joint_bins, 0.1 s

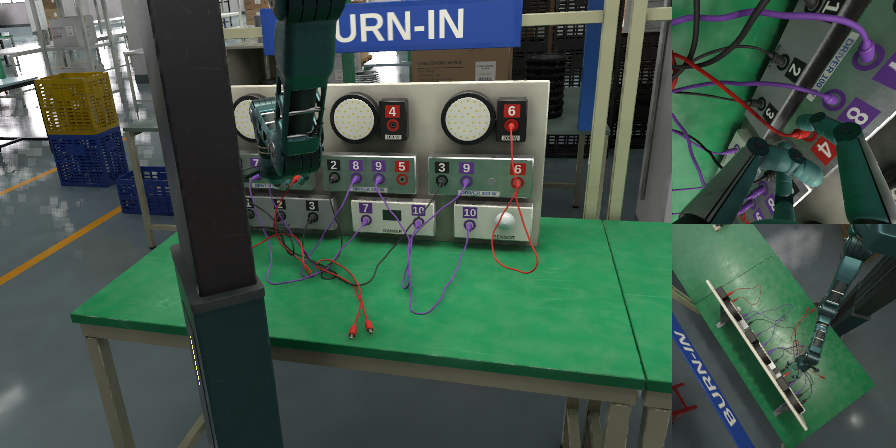R joints -86 24 79 -3 -99 34, 177 523 181, 44 56 -71, 44 55 71, 37, tips 0 30 106, 22 13 153, -22 13 152. Torso joints 830. Base. Camera -232 -895 676, 32 87 -39, 93 -37 -7

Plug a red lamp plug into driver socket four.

128 128 128 128 128 128 56 128 128 128 122 124 128 134 125 128 128 128 128 128
